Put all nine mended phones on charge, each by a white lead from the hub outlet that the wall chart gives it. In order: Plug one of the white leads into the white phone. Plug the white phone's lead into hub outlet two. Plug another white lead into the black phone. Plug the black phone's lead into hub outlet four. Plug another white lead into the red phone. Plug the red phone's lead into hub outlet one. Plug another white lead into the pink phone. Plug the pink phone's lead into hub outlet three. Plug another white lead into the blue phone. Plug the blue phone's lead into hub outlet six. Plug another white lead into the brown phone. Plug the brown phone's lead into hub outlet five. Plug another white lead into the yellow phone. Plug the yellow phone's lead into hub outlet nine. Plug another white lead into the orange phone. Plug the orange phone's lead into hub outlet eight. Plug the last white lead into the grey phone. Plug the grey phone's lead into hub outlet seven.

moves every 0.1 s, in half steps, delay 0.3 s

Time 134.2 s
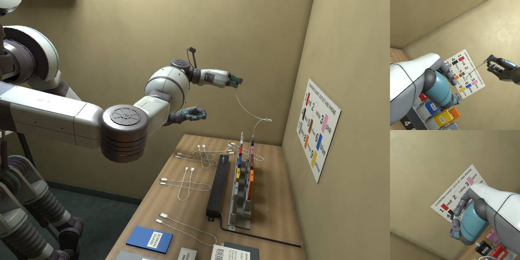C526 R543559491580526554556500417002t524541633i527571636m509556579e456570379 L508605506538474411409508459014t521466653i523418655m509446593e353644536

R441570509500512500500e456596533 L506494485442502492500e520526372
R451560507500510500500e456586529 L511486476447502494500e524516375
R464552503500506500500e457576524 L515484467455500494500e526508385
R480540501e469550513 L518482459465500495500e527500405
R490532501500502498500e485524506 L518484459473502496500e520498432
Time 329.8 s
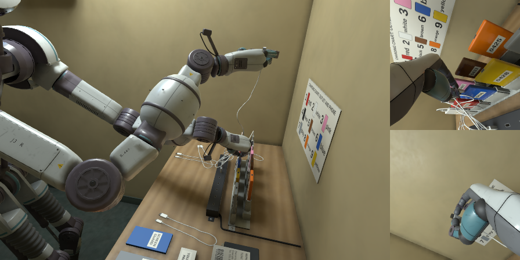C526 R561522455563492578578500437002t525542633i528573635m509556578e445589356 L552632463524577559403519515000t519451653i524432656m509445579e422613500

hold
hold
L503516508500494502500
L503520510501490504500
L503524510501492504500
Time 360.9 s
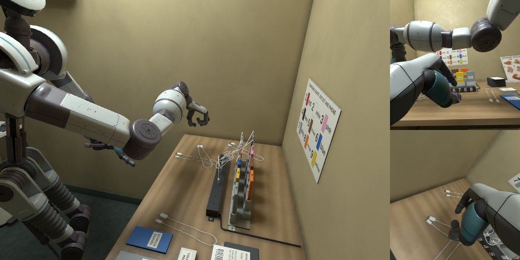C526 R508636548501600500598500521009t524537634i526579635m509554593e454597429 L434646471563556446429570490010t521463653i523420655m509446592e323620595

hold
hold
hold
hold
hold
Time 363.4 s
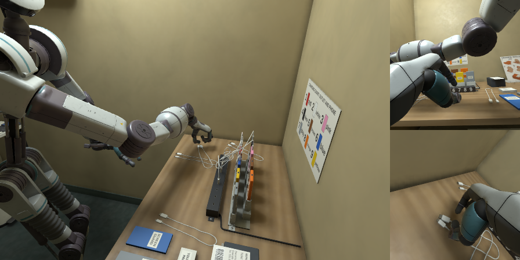C526 R515670557500600500597500523009t524537634i526579635m509554593e447601444 L434646470563556446429570490010t521463653i523420655m509446592e323621594

R494526529502494500500t500500501i500500501e494488531
R498524512i500500501
R500522498
R502514488
R505504481
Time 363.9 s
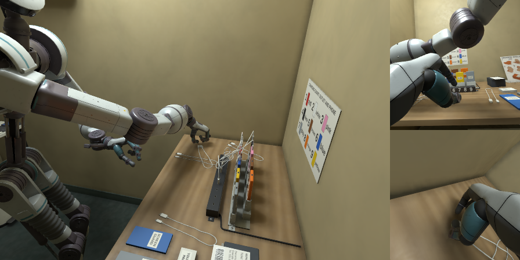C526 R513675568501600500595499530008t524538634i526579635m509554593e447595454 L434646470563556446429570490010t521463653i523420655m509446592e323620594

R507502479
R507500481
R506502483
R504504487
R503504492
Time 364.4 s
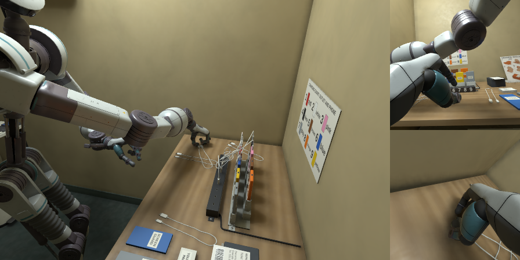C526 R514678564501600501595499530008t524538634i526579636m509554593e448597449 L434646470563556446429570490010t521463653i523420655m509446592e323620594

R501504496
hold
hold
R502504498t500500499i500501500
R501504494
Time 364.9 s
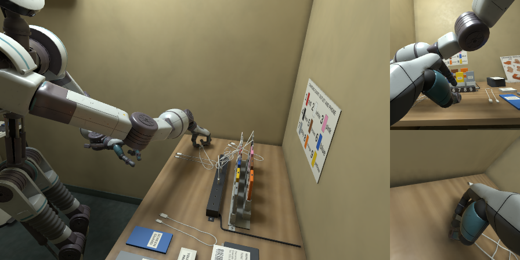C526 R515678562501600501595499530008t524538634i526578635m509554593e448597447 L434646470563556446429570490010t521463653i523420655m509446592e323620594

R503504492i499502501
R503502493
hold
hold
Ri499502502
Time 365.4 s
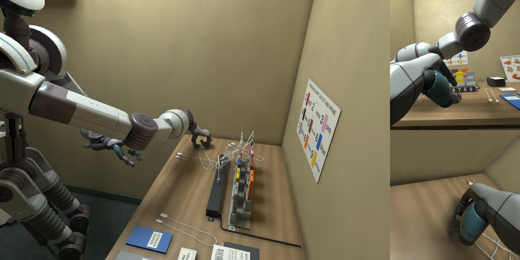C526 R515679561501600501595499530008t524538633i526578634m509554593e449597446 L434646470563556446429570490010t521463653i523420655m509446592e323620594

hold
R502504498
R503504495498500502500
R503504492
R503504490
R503504490
R503504492
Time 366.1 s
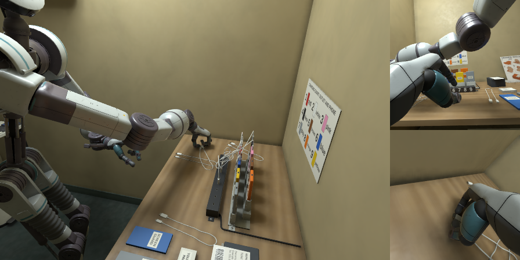C526 R515678560500600500595500530008t524538633i526578635m509554593e449597446 L434646470563556446429570490010t521463653i523420655m509446592e323620594

hold
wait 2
Rt500503501i500497501
Rt500504500i501495500
Rt500504500
Rt500503500i501495500
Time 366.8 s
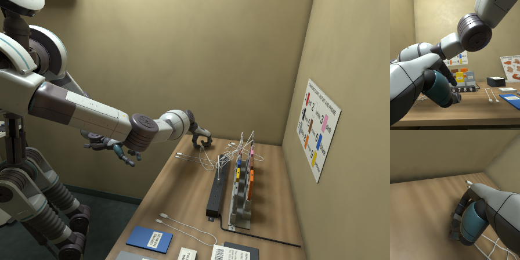C526 R515678559500600500595500530008t524538633i526578635m509554593e450597444 L434646470563556446429570490010t521463653i523420655m509446592e323620594

Rt500499500i500499500
Rt500502499i500497499m500500498
Rt501505497i501495497m500499496
Rt501506497i501494497
R498500500t500507497i501493497m500500496
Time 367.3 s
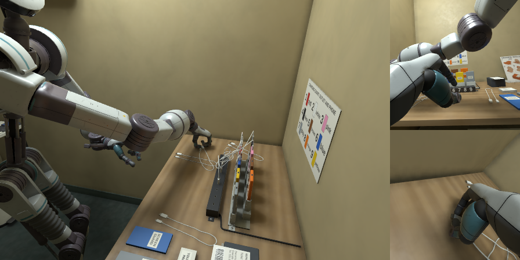C526 R516678558500600500595500530003t524541633i527574635m509554593e450597444 L434646470563556446429570490010t521463653i523420655m509446592e323620594

R498498500m500500496
R500490500m500500496
R502480500m500500496e511486494
R500462500502500500500m500500496e516482486
R500444498506500501500e520482473
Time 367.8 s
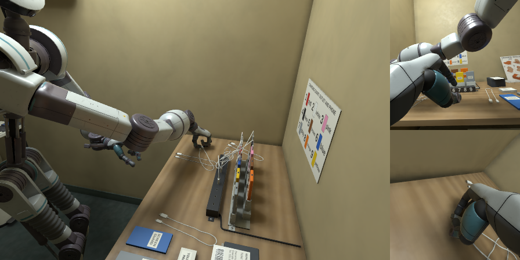C526 R515678558500600500595500530001t524542632i527573635m509554587e450597444 L434646470563556446429570490010t521463653i523420655m509446592e323620594

R499422490513500504500t501507498i501492497m500500496e525482452
R499402482522500509500e528484429
R499388476532500512500e527488409
R498382470540500514500m500502499e523496396
R495380466547500517500e514506389
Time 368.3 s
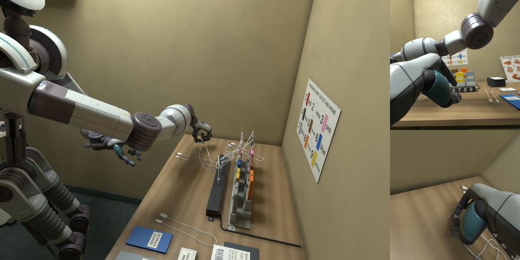C526 R515663557499600507595499530001t524542633i527573636m509554581e456592433 L434646470563556446429570490010t521463653i523420655m509446592e323620594

R497380464553498519500e502512391
R497386466555498520500e491518398
R497392466557500520500e483524410
R495406468557500520500e476532421
R498408470557500520500e472534431
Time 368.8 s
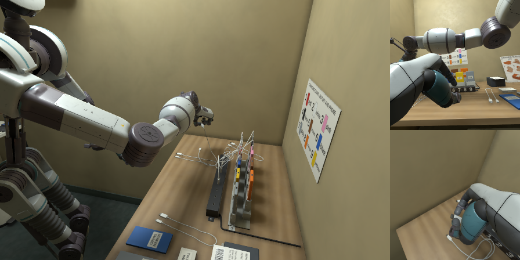C526 R514629550486587547595499530002t524542633i527573636m509556579e459594405 L434646470563556446429570490010t521463653i523420655m509446592e323620595

R498414472557500520500e470534444
R497418476559500518500e467536454
R497420478559500518500
R497424480557500518500
R500426484551500517500
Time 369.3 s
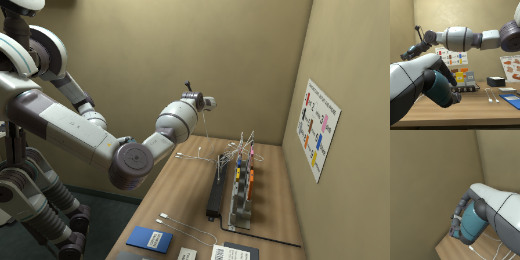C526 R512602544474549583595500530002t524542633i527573636m509556579e452602387 L434646470563556446429570490010t521463653i523420655m509446592e323620595

R498424486540500514500
R499424490530500510500e495506497
R499430494517502506500e502498502
R499442496508500503500e507494505
R500448498e507490507
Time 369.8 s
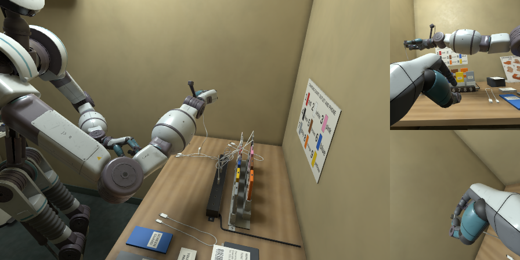C526 R511578539469506595595500531002t524542633i527573636m509556579e447607384 L434646470563556446429570490010t521463653i523420655m509446592e323620594

R500458500e509490507
R500460502e509490507
R500466500e509492505
R500462500e509490505
R500462500e509488507
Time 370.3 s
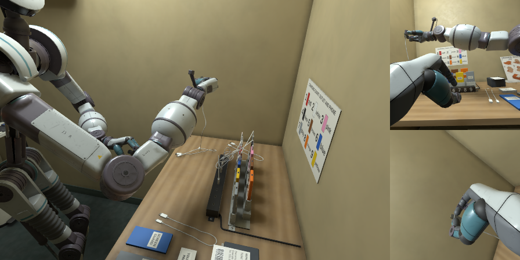C526 R510563539469500595595500531002t524542633i527573636m509556579e449605385 L434646470563556446429570490010t521463653i523420655m509446592e323620594

R500460500e509486507
R500454500e511484506
R500444500e516480510
R502426500e522472513
R502406500e529460516
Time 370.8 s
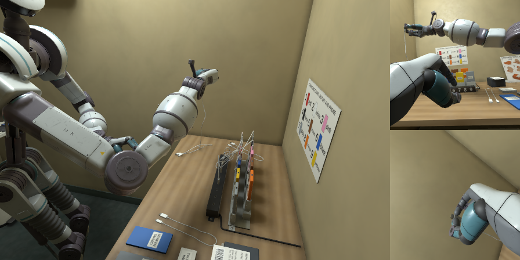C526 R510553539469500595595500531002t524542633i527573636m509556579e452601387 L434646470563556446429570490010t521463653i523420655m509446592e323620594

R500392502e531450520
R498384502e533442521
R498388500e531442522
R502402500e529446518
R502422500
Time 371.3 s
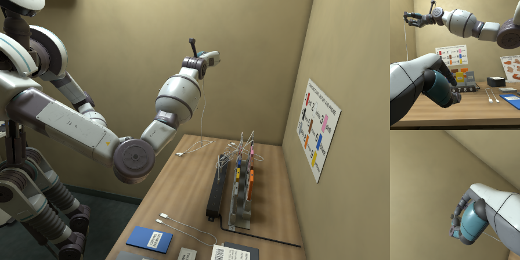C526 R510528539469500595595500531002t524542633i527573636m509556579e460590392 L434646470563556446429570490010t521463653i523420655m509446592e323620594

R500450500500502500500
R500472500
hold
hold
hold
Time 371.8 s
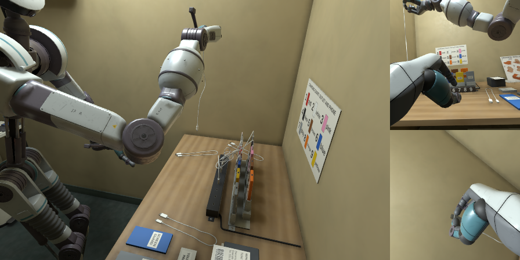C526 R510508539470500595595500530002t524542633i527573636m509556579e465580396 L434646470563556446429570490010t521463653i523420655m509446592e323621594

hold
hold
Ri502492495m500500499
hold
hold
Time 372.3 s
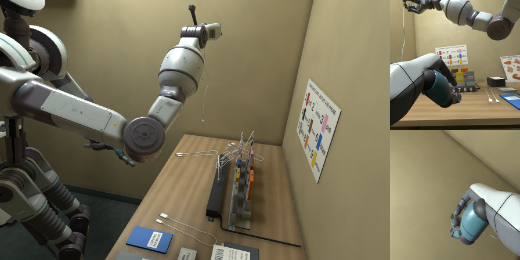C526 R510507539470500595595500530002t524542633i527573636m509556579e465580396 L434646470563556446429570490010t521463653i523420655m509446592e323620594

hold
hold
hold
hold
hold
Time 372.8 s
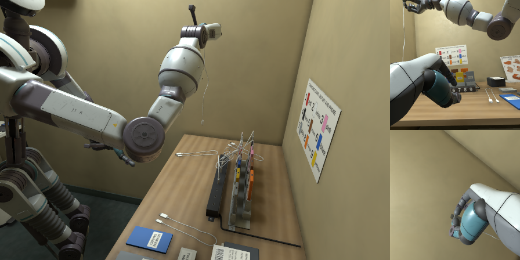C526 R510507539470500595595500530002t524542633i527573636m509556578e465580396 L434646470563556446429570490010t521463653i523420655m509446592e323620594

hold
hold
hold
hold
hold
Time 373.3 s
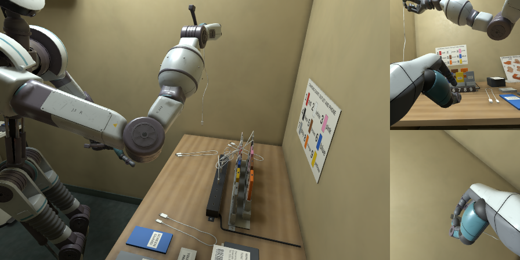C526 R510507539470500595595500530002t524542633i527573636m509556578e465580396 L434646470563556446429570490010t521463653i523420655m509446592e323620594

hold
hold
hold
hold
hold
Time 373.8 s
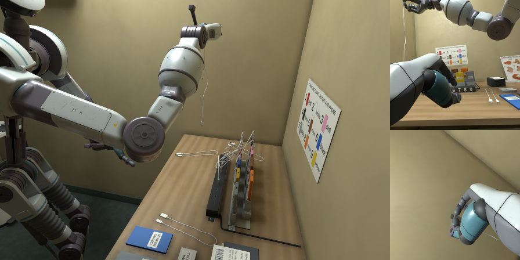C526 R510507539470500595595500530002t524542633i527573636m509556578e465580396 L434646470563556446429570490010t521463653i523420655m509446592e323620594

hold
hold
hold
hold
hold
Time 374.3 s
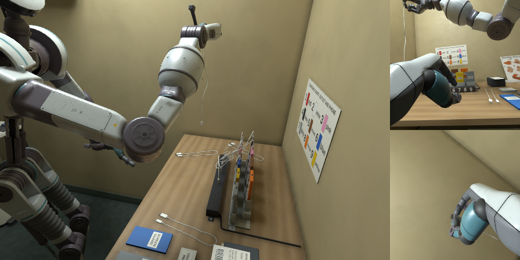C526 R510507539470500595595500530002t524542633i527573636m509556578e465580396 L434646470563556446429570490010t521463653i523420655m509446592e323620594

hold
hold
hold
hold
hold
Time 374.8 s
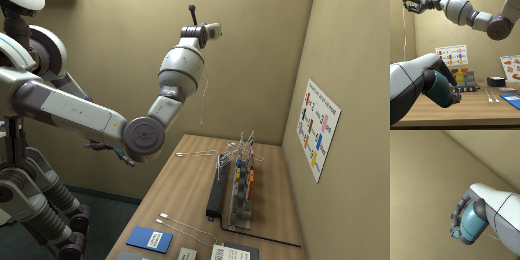C526 R510507539470500595595500530002t524542633i527573636m509556578e465580396 L434646470563556446429570490010t521463653i523420655m509446592e323620594

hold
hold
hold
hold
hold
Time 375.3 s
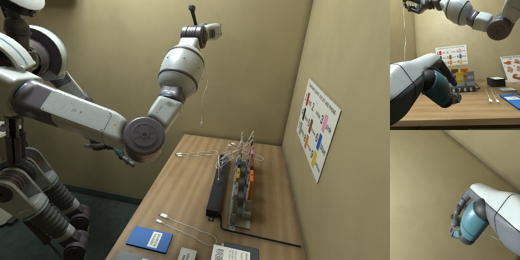C526 R510507539470500595595500530002t524542633i527573636m509556578e465580396 L434646470563556446429570490010t521463653i523420655m509446592e323620594

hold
B498496496
B495489489
B491481480
B488474474
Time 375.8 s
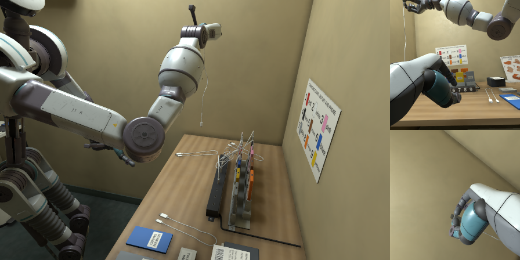C526 R511507538470500595595500530002t524542633i527573636m509556578e465580395 L434646470562556445429570490010t521463653i523420655m509446592e323620594

B487470471
B487471471
B488474473
Rt501506498 B490479479
B493486486
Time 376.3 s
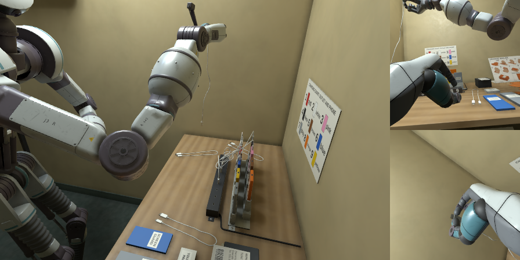C526 R515507504479500598598500521002t524542633i527573636m509556578e455580368 L431646444557556440428570497010t521463653i523420655m509446592e333621580

hold
hold
R503502510
hold
hold
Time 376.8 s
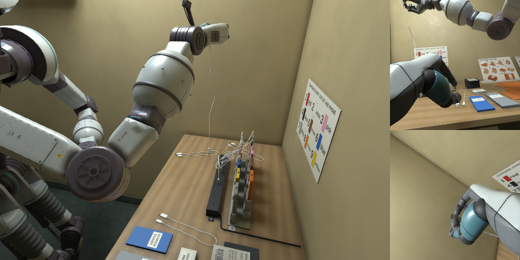C526 R515507490484500599599500516002t525542633i527573635m509556578e449580356 L429646433554556438428570500010t521463653i523420655m509446592e337621573

hold
hold
hold
hold
hold
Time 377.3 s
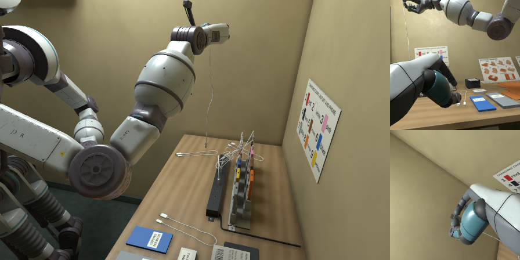C526 R515507490484500599599500516002t525542633i527573635m509556578e449579356 L429646434554556437428570500010t521463653i523420655m509446592e337620573

hold
hold
hold
hold
hold
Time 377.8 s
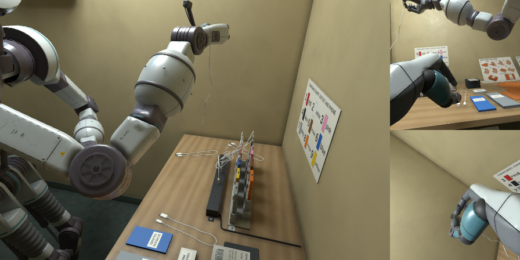C526 R515507491484500599599500516002t525542633i527573635m509556578e449579356 L429646434554556437428570500010t521463653i523420655m509446592e337620573

hold
hold
hold
L507496507506502497500
L517492518511506494500
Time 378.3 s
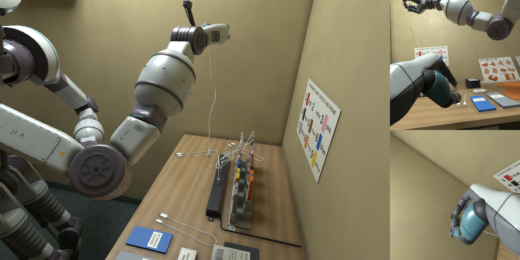C526 R515507491484500599599500516002t525542633i527573635m509556578e449579356 L429646434554556437428570500010t521463653i523420655m509446592e337620573

L531486532519512489500
L543480544528516484500
L553476561538520480500
R500502500 L559478572541522478500
R494508501500502500500 L560482580543524478500
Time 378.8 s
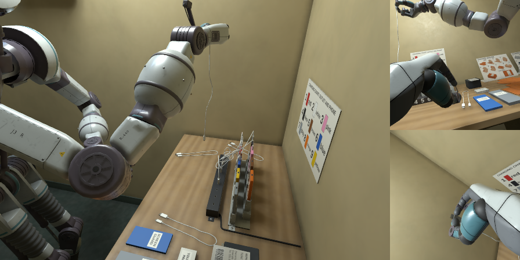C526 R515507491484500599599500516002t525542633i527573635m509556578e449579356 L435643441555560442435574516010t521463653i523420655m509446592e343612580

R486518500 L559490586545524479500
R474534502500506500500 L558494593544522480500
R464548505500508500500 L552496595542522482500
R454560507500510500500 L546498596540520484500
R449562507500510500500 L544496597538518486500
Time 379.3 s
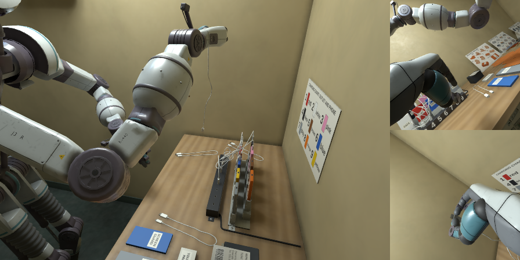C526 R512511491486500599599500514002t525542633i527573635m509556578e447584355 L452640463557570457459570558010t521463653i523420655m509446592e351588594

R447570508500510500500 L536502598537518489500
R447572510500512500500 L535500604537518489500
R445574510500512500500e448580516 L532502607537518491500
R445572510500510500500 L534498608537518491500
R454570507500510500500 L530504597533518491500
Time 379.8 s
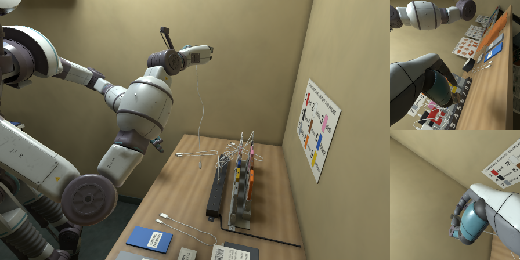C526 R499529492497500600600500503002t525542633i527573635m509556578e436605358 L463640491560575473480547586010t521463653i523420655m509446592e342583598

R463562507500508500500 L530510579529516494500
R473550506500504500500 L533526544523510495500
R484542504500502500500 L537540507518506495500
R494536501e479518495 L537552474
R500526500e487508492 L536552456504500501500
